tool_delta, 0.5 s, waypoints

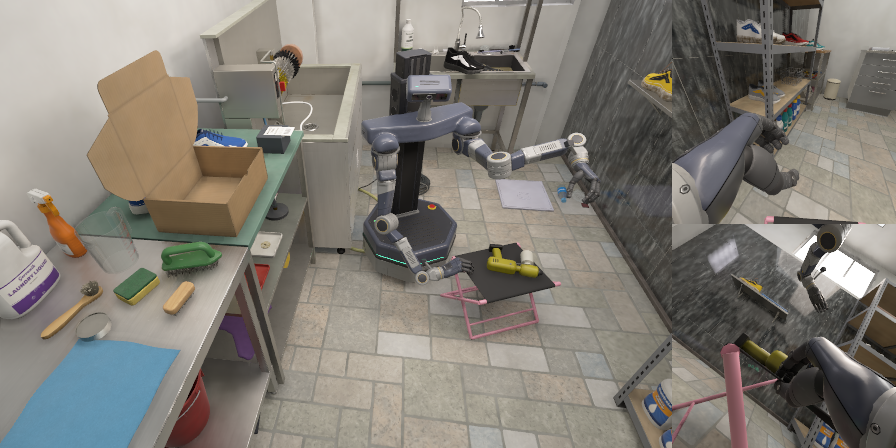R 565 1320 1223, 88 47 9, 46 -88 12, 1, tips 16 40 123, 21 55 125, 4 56 124, -13 53 121, -27 54 109. L 881 873 1159, -47 73 -50, -56 20 81, 41, tips 15 -19 124, 21 -75 125, 4 -75 125, -12 -75 122, -27 -77 109. Base. Camera 1616, -3 64 77, 100 5 0

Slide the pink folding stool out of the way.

R491518544504500500499t503527487i499486494m501493497r500497499l500500500 L500500500500500500501t500501500i500500500m500499500r500500500l500500500 B500500500
